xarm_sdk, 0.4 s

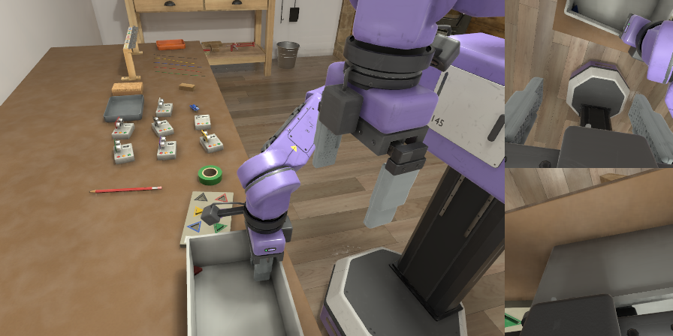R 618 65 25, 3 2 -100, 18 98 2, 24. L 562 168 299, 0 0 -100, 0 -100 0, 94. Camera 763 374 520, -29 -74 -61, -94 35 2
right.set_servo_cartesian([618.1, 64.9, 25.3, 178.6, 1.5, 169.5])
right.set_gripper_position(217)
left.set_servo_cartesian([562.5, 168.4, 299.5, 180.0, 0.0, 0.0])
left.set_gripper_position(850)

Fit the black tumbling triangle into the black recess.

right.set_servo_cartesian([618.0, 64.4, 20.7, 178.6, 1.5, 169.5])
left.set_servo_cartesian([562.5, 168.5, 299.5, 180.0, 0.0, 0.0])
